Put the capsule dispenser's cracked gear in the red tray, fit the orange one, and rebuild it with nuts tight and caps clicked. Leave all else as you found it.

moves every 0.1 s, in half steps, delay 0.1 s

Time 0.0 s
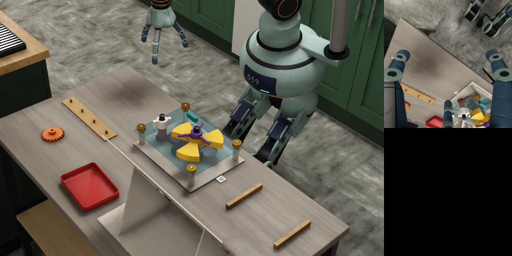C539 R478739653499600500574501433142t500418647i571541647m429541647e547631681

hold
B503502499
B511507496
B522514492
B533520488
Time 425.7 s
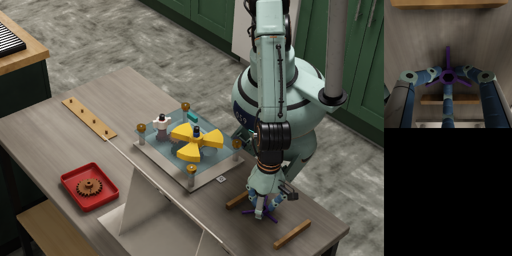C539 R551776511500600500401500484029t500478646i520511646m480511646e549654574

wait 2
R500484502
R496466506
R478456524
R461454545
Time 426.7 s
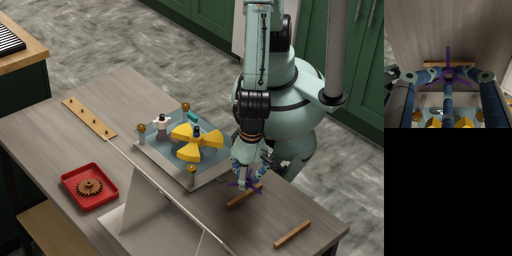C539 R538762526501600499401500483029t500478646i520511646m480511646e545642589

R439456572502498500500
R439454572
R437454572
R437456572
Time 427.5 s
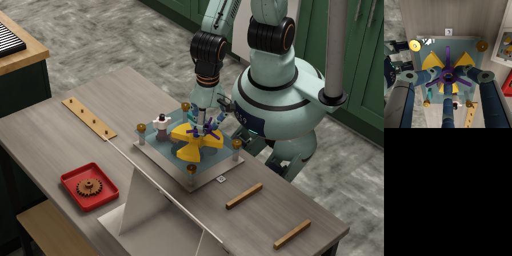C539 R511742557500600499402500481029t500478646i520511646m480511646e544629618

R474502528
R487520513
R496518504
hold
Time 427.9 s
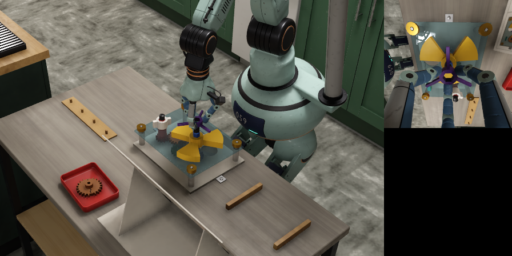C539 R506743563500600500402500481029t500478646i520511646m480511646e545628621

hold
hold
R500508500
R500518500
R500524500
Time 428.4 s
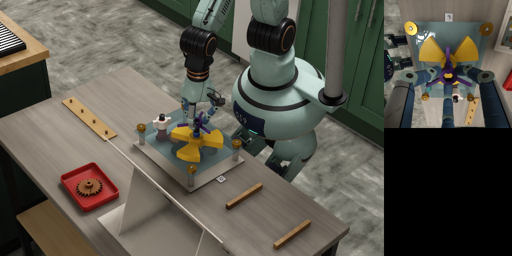C539 R507744563500600500402500481029t500478646i520511646m480511646e544628620

R500524500
R500524500
R500520500
R500512500
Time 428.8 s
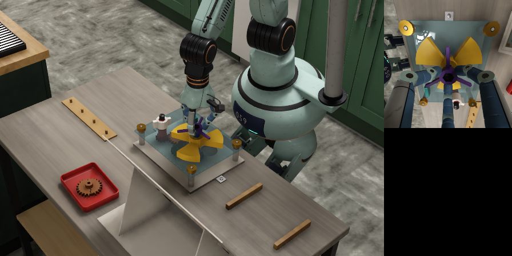C539 R507750563500600500402500481029t500478646i520511646m480511646e542630617

hold
hold
hold
R500508500
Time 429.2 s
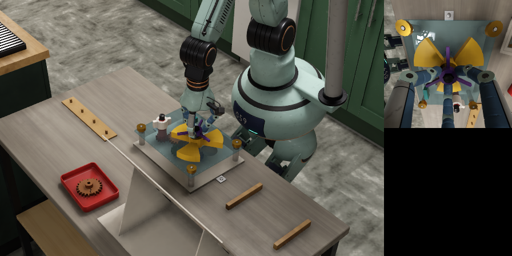C539 R507751563500600500402500481029t500478646i520511646m480511646e542630616

R500516500
R500512500
hold
hold
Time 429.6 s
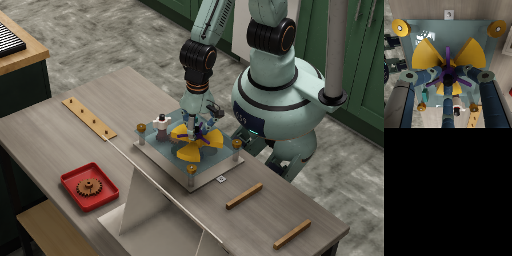C539 R507753563500600500402500481029t500478646i520511646m480511646e541631615

Rt500506498i492495497m507496497
Rt500502499i497498499m503498499
Rt500499500i501501500m499501500
Rt500497500i503502500m497502500
Rt500495500i504503500m496503500
Rt500491500i508505500m493504500
Rt500493500i505503500
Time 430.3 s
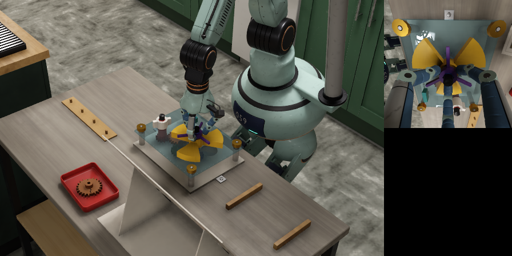C539 R507753563500600500402500481035t500475646i522513646m478513646e541631615

hold
hold
hold
R500482500t500494500i506503500m495503500
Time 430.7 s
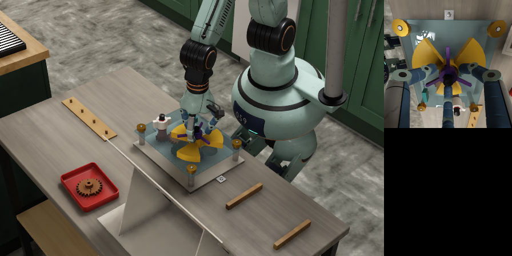C539 R507753563500600500402500481048t500468646i527516646m472516647e541631615

R500462506t500482500i516509500m485509500
R502452526t500480500i518510500m483510500
R502448550
R502450576
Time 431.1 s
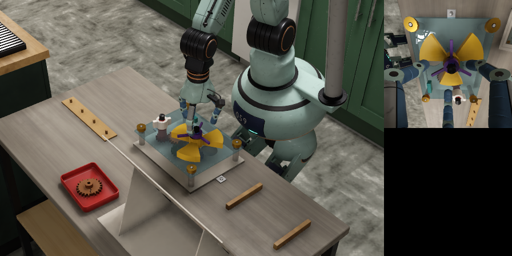C539 R507745567500600500402500481081t500451647i542524647m458524647e544628620

R503456594
R505458603
R505458601
R503460592
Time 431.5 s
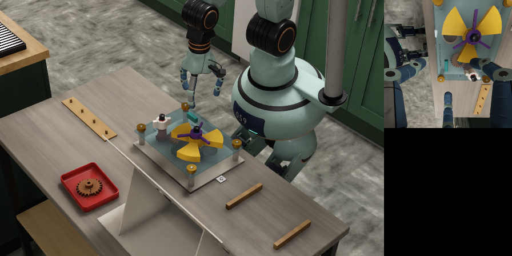C539 R508735587500600499402500481090t500447646i546526646m455527647e557624636

R502466582
R502484556502500498500
R502502530
R499506512
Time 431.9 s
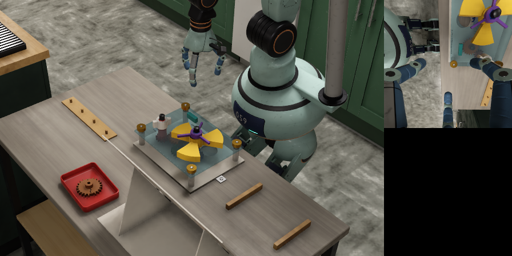C539 R508730603500600500402500481090t500447646i546526646m454527647e572624643

hold
hold
hold
hold
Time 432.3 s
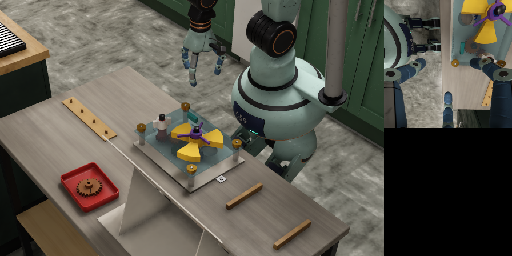C539 R508730604500600500402500481090t500447646i546526646m454527647e572624643

hold
hold
hold
hold
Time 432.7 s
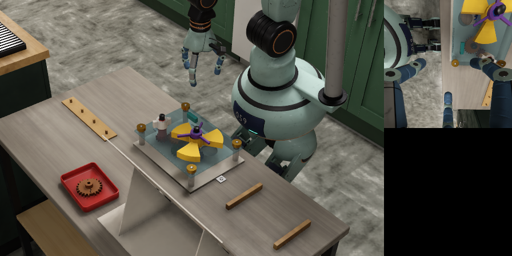C539 R508730603500600500402500481090t500447646i546526646m454527647e572624643

done
